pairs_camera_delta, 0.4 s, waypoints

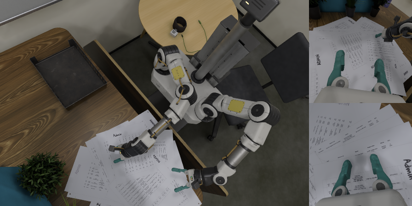R -199 265 973, -70 39 60, -28 -92 27, 45. L 97 350 871, -94 20 27, -11 -94 32, 72. Camera 1046, 19 -33 -92

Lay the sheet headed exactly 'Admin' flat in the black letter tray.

R: position x=-1 y=+2 z=+6 | L: position x=+0 y=+0 z=+0
